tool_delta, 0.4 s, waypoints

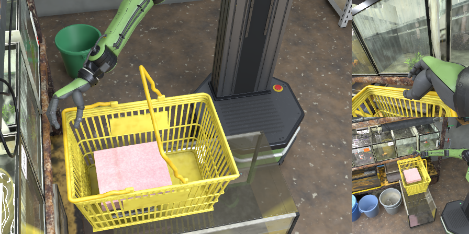R -281 1006 846, 2 65 -76, -97 -17 -18, 36, tips 15 21 124, 21 73 126, 4 72 125, -12 73 122. Camera 1799, 2 75 66, 100 -3 0

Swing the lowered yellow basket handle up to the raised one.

R469503527496497503499t500500500i500500500m500500500r500500500
